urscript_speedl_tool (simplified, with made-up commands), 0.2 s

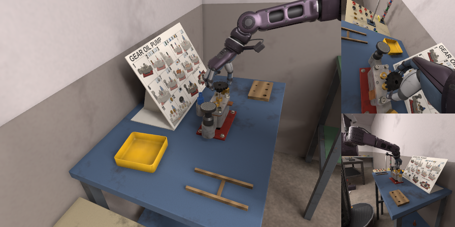R 126 369 672, 1 100 0, -96 0 -27, 47, tips 13 7 105, 21 66 105, 5 67 105, -9 35 47, -18 35 43. Base. Camera 518, -6 57 82, 100 10 0

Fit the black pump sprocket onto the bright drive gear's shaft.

speedl(in_tool([0.002, -0.001, 0.000, -0.01, -0.04, 0.02]), a=5)
rq_move(152)
set_thumb([0.000, 0.000, 0.000])
set_index([0.000, 0.000, 0.000])
set_middle([0.000, 0.000, 0.000])
set_ring([0.000, 0.000, 0.000])
set_little([0.000, 0.000, 0.000])
set_base([0.000, 0.000, 0.00])
